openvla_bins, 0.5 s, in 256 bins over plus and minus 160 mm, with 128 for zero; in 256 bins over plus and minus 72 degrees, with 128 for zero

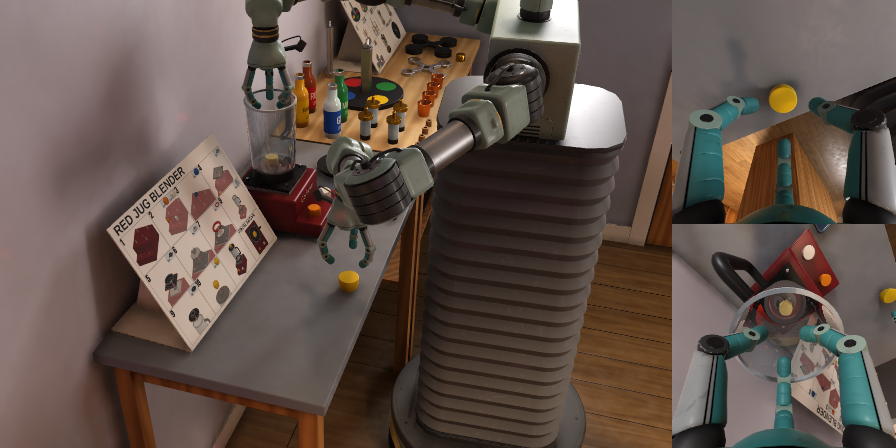R -156 -290 1807, 0 83 56, 3 56 -83, 41, tips 0 -29 147, 25 14 146, -25 14 146. L 28 66 1681, 0 83 56, 23 -54 81, 64, tips 0 40 146, 35 -20 147, -34 -20 146. Base. Camera 1084, 0 -83 -56

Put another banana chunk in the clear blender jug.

159 97 113 128 123 125 84 128 125 129 129 129 128 125 129 128 128 128 128 128 128 128 114 128 128 128 128 128 128 128 128 128 128 128 128
